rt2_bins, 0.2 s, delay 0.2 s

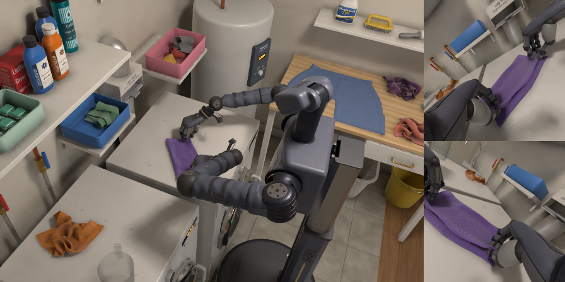R 562 -274 879, 16 23 -96, 73 63 27, 2, tips 17 40 123, 20 57 125, 4 56 125, -12 52 122, -27 54 109. L 443 -102 879, 28 -5 -96, -95 -13 -27, 0, tips 15 -41 123, 21 -56 126, 4 -55 125, -13 -50 122, -27 -52 109. Base. Camera 97 990 2224, 18 -68 -71, -95 -32 6

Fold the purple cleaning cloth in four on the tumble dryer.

0 127 128 128 127 129 128 255 128 128 128 128 128 128 128 128 128 128 128 128 128 128 128 128 128 128 129 129 128 253 128 128 128 128 128 128 128 128 128 128 128 128 128 128 128 128 128 128
